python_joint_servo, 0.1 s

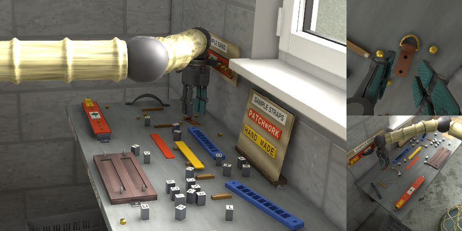R joints 91 19 85 70 -87 -86 132, 899 -1 50, -1 0 -100, 99 16 -1, 39. Torso joints 488. Camera 88 -1552 612, 41 86 -32, 91 -42 4
arm.servo_j([1.581, 0.326, 1.481, 1.227, -1.525, -1.498, 2.309])
arm.gripper.move(0.039)
torso.move(0.488)

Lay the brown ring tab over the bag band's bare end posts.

arm.servo_j([1.574, 0.327, 1.472, 1.228, -1.527, -1.484, 2.320])
